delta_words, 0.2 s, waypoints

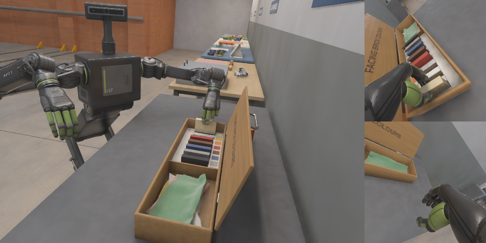R -313 348 671, 11 99 -12, 67 -16 -72, 37, tips 15 21 124, 21 73 126, 4 73 125, -13 73 122, -28 75 110. L 147 458 1096, 1 100 8, 21 -9 97, 14, tips 15 -32 124, 24 -61 126, 6 -61 125, -10 -42 56, -22 -42 51. Base. Camera 1357, 3 39 92, 100 -7 0

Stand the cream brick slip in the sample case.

R right 0 close 1t500500500i500500500m500500500r500500500l501500500 L down 4 close 14t503475490i498515495m500511495r500500500l501500500 B500500500
